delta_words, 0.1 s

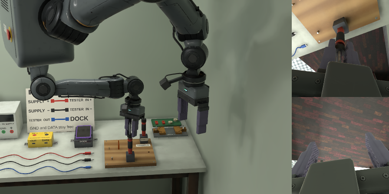R 139 538 1174, 0 100 0, 44 0 -90, 94. L -59 808 1653, -6 99 -10, 86 0 -50, 21. Base. Camera 948, 0 36 93, 100 0 0

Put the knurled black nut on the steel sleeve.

L down 2 close 21 B500500500
